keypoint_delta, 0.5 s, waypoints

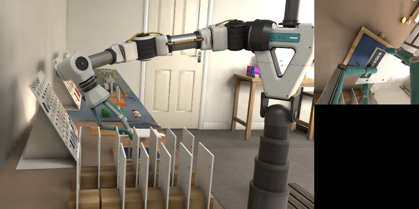R -106 349 1146, 53 84 11, 82 -55 16, 89, tips 0 24 184, 57 30 202, -56 30 202. Base. Camera 1222, 1 19 98, 100 -6 0

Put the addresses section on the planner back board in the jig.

R507512499505494504483514500t500499500i491498500m509499500 B500500500
